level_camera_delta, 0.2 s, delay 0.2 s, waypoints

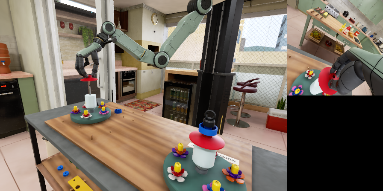R -282 96 745, 0 100 0, -79 0 -61, 17, tips 20 36 148, 31 72 150, 8 72 150, -13 52 67. Base. Camera 345, 1 26 96, 100 -3 0

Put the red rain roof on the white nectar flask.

R500500500500500500486t501512497i499494498m500494498r500500500 B500500500
